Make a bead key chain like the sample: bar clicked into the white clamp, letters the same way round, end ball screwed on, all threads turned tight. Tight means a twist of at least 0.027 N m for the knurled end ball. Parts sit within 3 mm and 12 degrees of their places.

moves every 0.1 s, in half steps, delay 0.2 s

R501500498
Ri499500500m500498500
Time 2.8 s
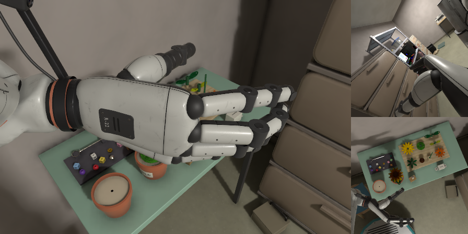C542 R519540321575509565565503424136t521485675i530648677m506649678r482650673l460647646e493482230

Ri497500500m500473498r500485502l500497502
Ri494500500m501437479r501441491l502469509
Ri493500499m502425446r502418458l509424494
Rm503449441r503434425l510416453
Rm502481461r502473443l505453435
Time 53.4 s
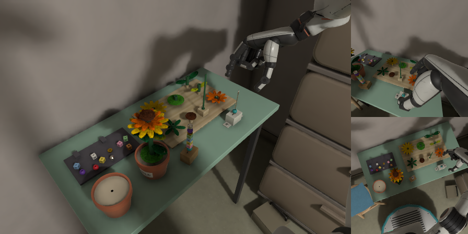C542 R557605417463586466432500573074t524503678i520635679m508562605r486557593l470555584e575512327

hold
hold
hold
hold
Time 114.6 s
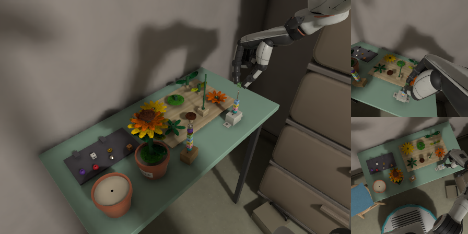C542 R554605413474594477435500576000t522551676i523581679m509564589r486561580l468559572e569500318

Rt501505499m500499503r500499503l501499503
Rm500499504r500499503
Rr500499502l501499502
hold
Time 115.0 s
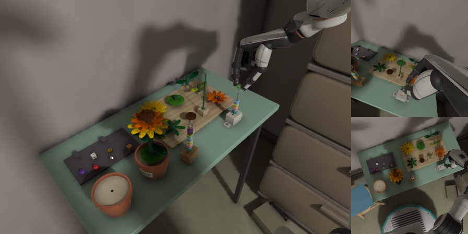C542 R554606414474594477435500576001t522550677i523582679m509563591r486560582l469558574e569501318

R497498497
hold
hold
hold
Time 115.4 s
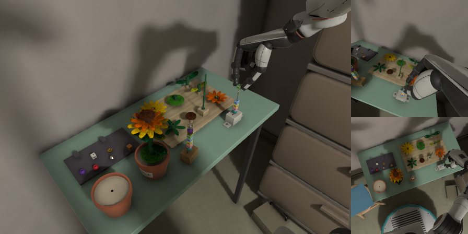C542 R554606414474594477435500576000t522550677i523582679m509562594r486559584l469557576e569500318

R499500497
R499502497
R498506499
R500506500
R501504498
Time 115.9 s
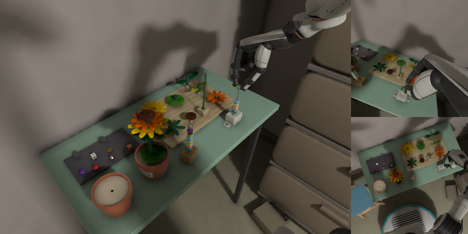C542 R554607414474594477435500576000t522550677i523582679m509562594r486559584l469557576e569501318

R501500498
R499500497
R499502497
R499502497
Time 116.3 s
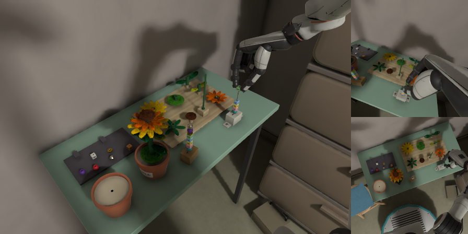C542 R554608414474594477435500576000t522550677i523582679m509562594r486559584l469557576e569501319

R499502497
R499502497
R499506497
R499508497
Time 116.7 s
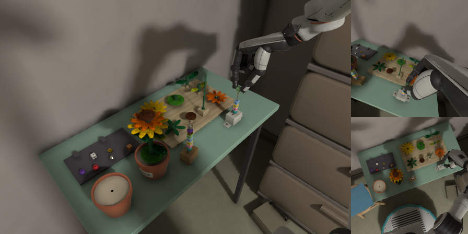C542 R554609414474594477435500576000t522550677i523582679m509562594r486559584l469557576e569501319

R499508497
R499504497
R499502497
hold
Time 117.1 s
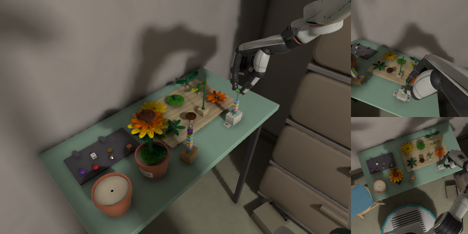C542 R554611414474594477435500576000t522550677i523582679m509562594r486559584l469557576e569502320

hold
hold
R499506497
R499516497
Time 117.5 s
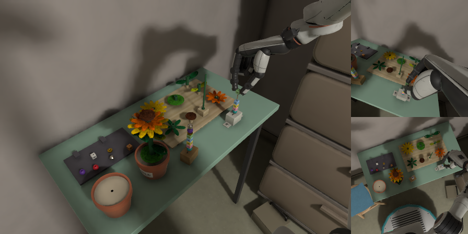C542 R554611414474594477435500576000t522550677i523582679m509562594r486559584l469557576e569502320

R501522498
R501524498
R498520499502502501500
R498516499
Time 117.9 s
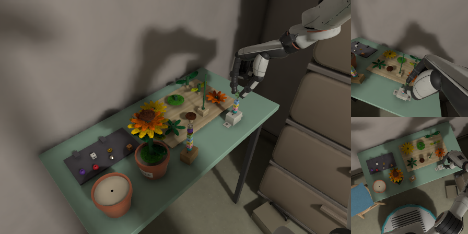C542 R554615414474594477435501576000t522550677i523582679m509562594r486559584l469557576e570503321

R501510498
R501508498
R499502497
hold
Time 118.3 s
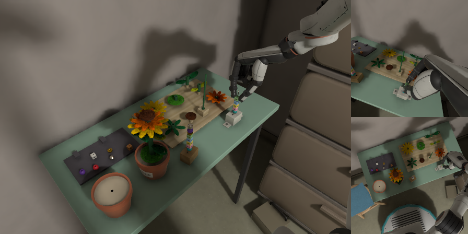C542 R554619414474594478435500576001t522550677i523581679m509562594r486559584l469557576e570505322

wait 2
Rt500502499i500497499
Rt501500500i500499500
Rt500499500i500501500
Rt500499500i500502500
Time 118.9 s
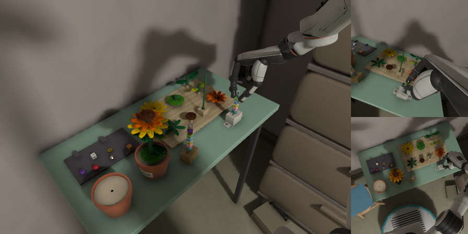C542 R554619414474594478435500576001t522550677i523582679m509562594r486559584l469557576e570505322

Rt500498500i500503500
Rt500497500i500503500
Ri499504500m500500502r500499502l500500501
Rt500499500i499502500m500500503r500499503l500499502
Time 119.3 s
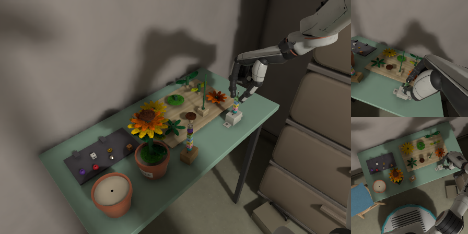C542 R554619414474594478435500576004t522548677i523584679m509563594r486559584l469557576e570505322

Rt500501500m499502505
Rm499502505r500500503l501500502
Rm500500503r500500503l501500502
Rm500500503r500500503l501500502
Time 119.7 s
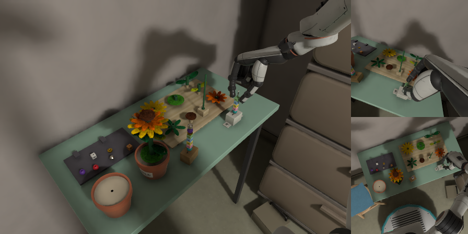C542 R554619414474594478435500576007t522546677i522587679m509564598r486558586l469556578e570505322

Rr500500503l500500502
Rm500500502r500500503l500500502
Rm500499502r500500503l500500502
Rl501500502
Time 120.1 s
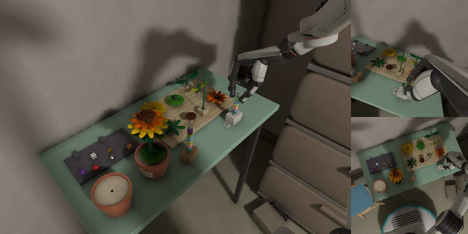C542 R554619414474594478435500576007t522547677i522587679m509564602r486558591l469556581e570505322

Rm500499502r500499502l501500502
hold
Rl500499501
R499488497l500499501
R499470497
R499462497503492497500
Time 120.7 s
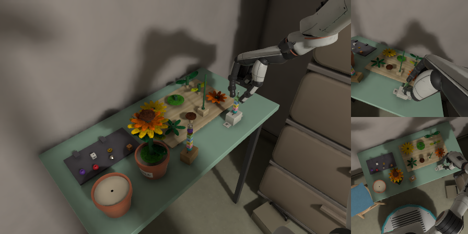C542 R554619414474594478435500576006t522547677i522587679m509562605r486557594l469556584e570505322

R501468498509482493500
R501478498515474491500
R499484497517472490500
R500488496517472490500
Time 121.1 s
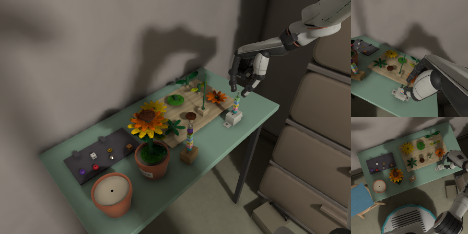C542 R554613414479596481429499570006t522547677i522587679m509562605r486557594l469555584e569503320

R502488494515470489500
R503486493515470489500
R506486492513470490500
R507488488513470490500
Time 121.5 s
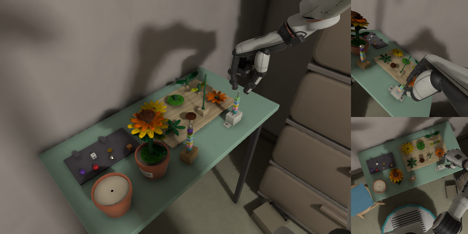C542 R555610414490599490415497552006t522547677i522587679m509562605r486557594l469555584e568501319

R509492489513470490500
R507494490510476491500
hold
hold
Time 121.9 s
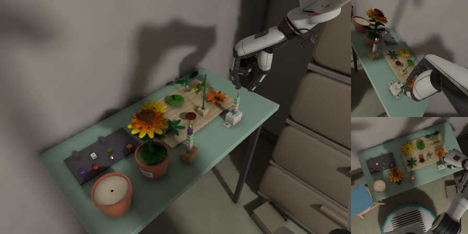C542 R557608413499600499405499532006t522547677i522587679m509562605r486557594l469555584e567500318

hold
R499498497t499498500i499503500
Rt499485503i498518503
Rt499464503i498538502
Rt500449499i498548498
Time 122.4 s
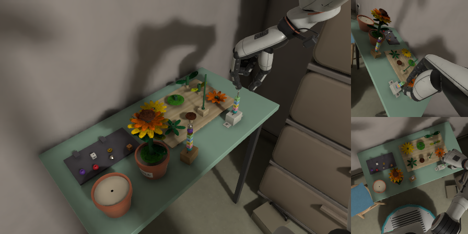C542 R558608412500600500404500529009t521545677i522589679m509562605r486557594l469555584e567500318

Rt501459496i501539495
Rt501474495i502522495
Ri502509498
hold
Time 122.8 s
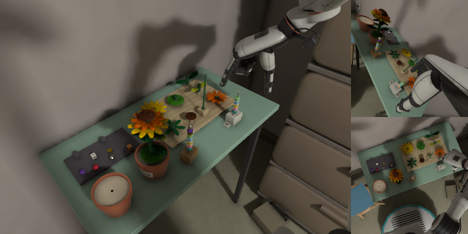C542 R558608412500600500404500530090t521492677i520643678m509562605r486557594l469555584e567500318

hold
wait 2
R484494487500492500500t500511502i500488502
R463490474500482500500t500517502i500482502
R440488466499474502500t500515501i500485501
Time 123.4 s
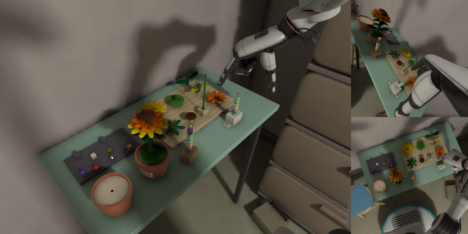C542 R558608412500600500404500530100t521484675i522649676m509562605r486557594l469555584e567500318

R424488464499466502500t500510500i500489500
R414492468499464502500t500510500i500489500
R405496473499462502500t500511500i500489500
R400504475497462503500t500510500i500489500
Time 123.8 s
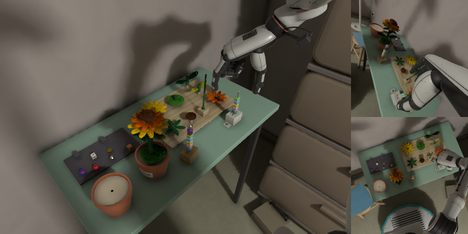C542 R546606406499600500401499511071t522503677i522628678m509562605r486557594l469555584e562498316

R396512478497462503500t500509500i500489492
R396522478497462501500t500508497i500489485
R394526479497464501500t500509492i502489480
R396528480497464501500t500510484i502490487
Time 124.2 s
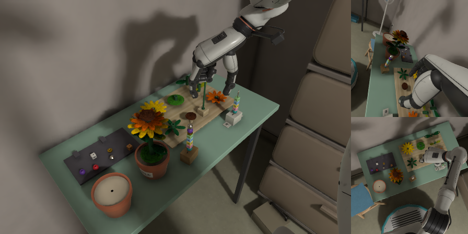C542 R525607401499600499402499483050t522516677i522611676m509562605r486557594l469555584e554500320

R394530479497464501500t500507486i501489495
R398530479500464500500t500503490i501490499
R397528476499464502500t502507493i501495500
R399526472499466502500t502511495i501495500
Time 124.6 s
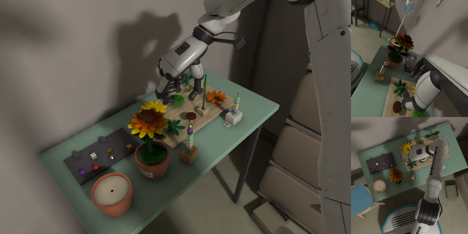C542 R502613397500600497410499456029t522529662i524596657m509562605r486557594l469555584e542506326

R400528471501466503500t502510497i500497500
R400530469501466503500t501507499
R403530468502466501500t500502500
R413526470504470502500t500502500
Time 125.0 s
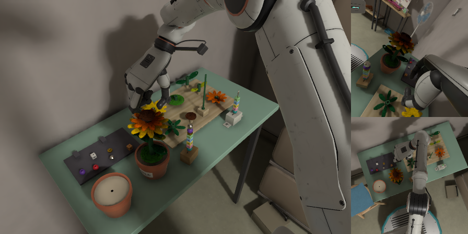C542 R479620392501600497425499433015t524539655i525589657m509562605r486557594l469555584e529515330

R425522472503474503500t500503500
R435518475503478503500t500500499i500498499r500500499
R442518478501480503500t500502498i501495498m500500497r500501497l501501497
R457512484501484503500t500501500i500499500m500500501r500501500l501500500
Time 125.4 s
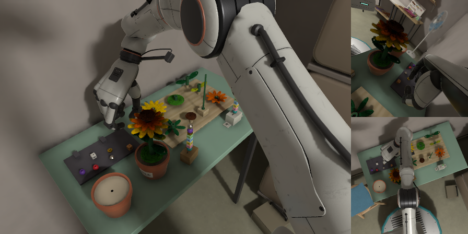C542 R460626386501600499443499418011t524543655i525589657m509562605r486557594l469555584e517524331

R469510487502488501500t500503500i500498500m500499500r500500499l501500500
R484504491t500501501i500502501m500500502r500499502l500500502
Rt500500501l500500501
Rr500500501
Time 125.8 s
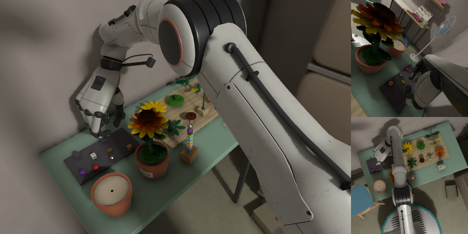C542 R450630382501600500454500411008t524545654i525587656m509562604r486558593l470556584e510530331

hold
hold
hold
R502498501
hold
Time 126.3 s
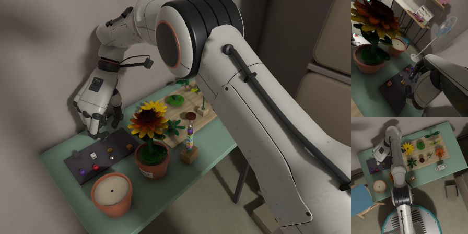C542 R449630382500600500455500411008t524545655i525588657m509562605r486557594l470556585e509530331

R503498499
R503498499
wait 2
R499508493
R495520485
R492530479
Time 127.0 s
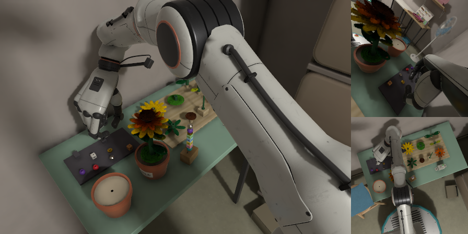C542 R449630382500600500454500411008t524545655i525588657m509562605r486557594l470556585e510531331

R490534478
R491534481
R494534482
R498532488
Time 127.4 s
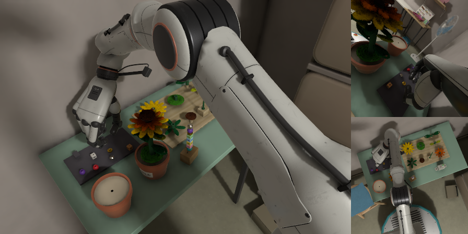C542 R447636379501600500454500411008t524545655i525588657m509562605r486557594l470556585e508531330

R500526496
R501522498
R501516498
R501512498
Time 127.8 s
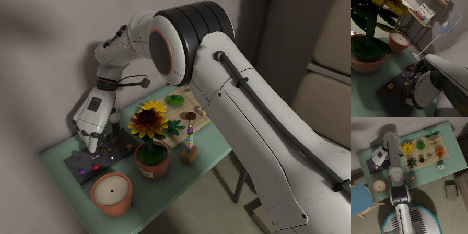C542 R446643377501600500455500411008t524545655i525588657m509562605r486557594l470556585e507533330

R501508498
hold
hold
Rt500503500i500497500
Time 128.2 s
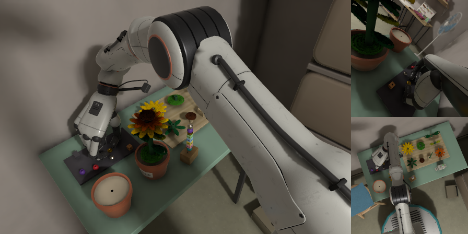C542 R446647376501600500454500411008t524545655i525588657m509562605r486557594l470556585e506535331

Rt500506500i500495500
Ri500495500
Ri501495500
Rt500502500i501495500
Rt500498500i500498500
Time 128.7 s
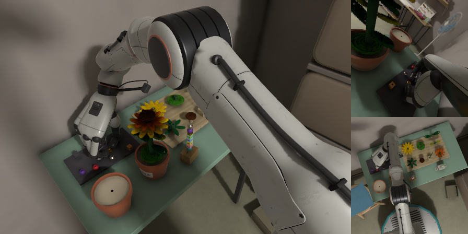C542 R446647376500600500454500411001t525550655i525584657m509562605r486557594l470556585e506535331

Rt500500499i500499499m500500499r500500499l500500499
Rt500503498i500497498m500500496r500500496l500500496
Rt500503498m500499495r500500496l501500496
Rt500504499i500496499m500500495r500500496l501501496
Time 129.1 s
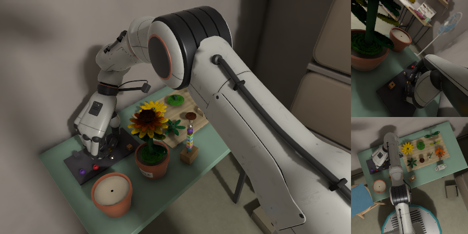C542 R446646376500600500454500411000t524550655i526581657m509562605r486557594l470556584e506535331

Rm500500495r500500496l501501496
Ri501496498m500500496r500500496
Rm500500496r500501496l500501497
R503498499m500500496r500501496l500501497
